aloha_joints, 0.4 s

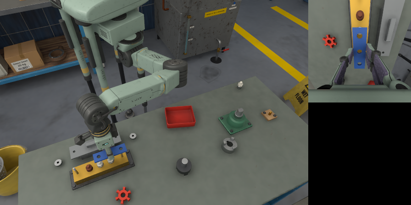R joints 2 107 76 88 73 103 17, 577 -398 978, 0 0 -100, -93 36 -1, 33. Torso joints 597. Base. Camera 958 -509 1670, -48 43 -77, 68 73 -2
[0.039, 1.869, 1.334, 1.529, 1.279, 1.805, 0.300, 0.28, 0.597, 0.000, 0.000, 0.000]

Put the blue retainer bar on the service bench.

[-0.249, 1.856, 1.286, 1.688, 1.245, 1.808, 0.419, 0.22, 0.597, 0.000, 0.000, 0.000]
